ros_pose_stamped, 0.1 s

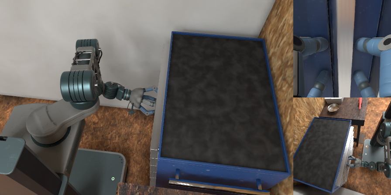R 369 -410 732, 0 -97 -26, 71 18 -68, 69, tips 0 -44 157, 43 0 158, 0 43 158, -45 0 157. Camera -330 -441 1819, 55 8 -83, 13 -99 -1
pose: {position: {x: 0.3691, y: -0.4097, z: 0.7322}, orientation: {x: 0.305, y: 0.733, z: -0.562, w: 0.231}}
gripper: {position: 0.0686}
thumb: {thumb_x: 0.0000, thumb_y: -0.0444, thumb_z: 0.1575}
index: {index_x: 0.0431, index_y: 0.0000, index_z: 0.1578}
middle: {middle_x: 0.0000, middle_y: 0.0432, middle_z: 0.1576}
ring: {ring_x: -0.0449, ring_y: 0.0000, ring_z: 0.1571}

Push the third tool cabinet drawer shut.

pose: {position: {x: 0.3692, y: -0.4038, z: 0.7320}, orientation: {x: 0.306, y: 0.734, z: -0.561, w: 0.231}}
gripper: {position: 0.0642}
thumb: {thumb_x: 0.0000, thumb_y: -0.0394, thumb_z: 0.1565}
index: {index_x: 0.0371, index_y: 0.0000, index_z: 0.1558}
middle: {middle_x: 0.0000, middle_y: 0.0372, middle_z: 0.1556}
ring: {ring_x: -0.0389, ring_y: 0.0000, ring_z: 0.1561}
